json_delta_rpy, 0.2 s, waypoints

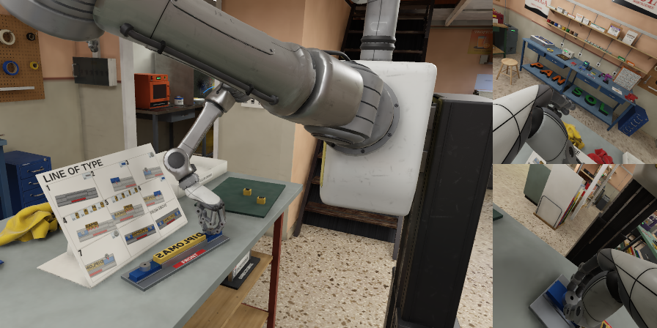R 472 -129 45, 0 -1 -100, -100 4 0, 19, tips 16 33 133, 25 68 135, 7 67 135, -11 44 66. L 583 102 588, 44 -70 -57, -80 -59 11, 104, tips 9 10 133, 25 -112 135, 6 -113 135, -11 -113 131. Base. Camera 58 791 542, 30 -91 -27, -94 -33 4

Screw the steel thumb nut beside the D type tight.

{"right": {"position": {"x": -0.9, "y": -1.2, "z": 0.1}, "rotation": {"roll": 0.5, "pitch": 0.2, "yaw": -45.5}, "grip": 0.04, "thumb": {"thumb_x": 0.0, "thumb_y": 11.9, "thumb_z": -3.0}, "index": {"index_x": -1.0, "index_y": -4.1, "index_z": -1.1}, "middle": {"middle_x": -0.3, "middle_y": -5.8, "middle_z": -2.5}, "ring": {"ring_x": 0.0, "ring_y": 1.3, "ring_z": -4.9}}, "left": {"position": {"x": -0.3, "y": -1.4, "z": -0.3}, "rotation": {"roll": 0.1, "pitch": 0.0, "yaw": 0.0}}, "base": {"forward": 0.2, "left": -0.1, "turn_left": 0.0}}
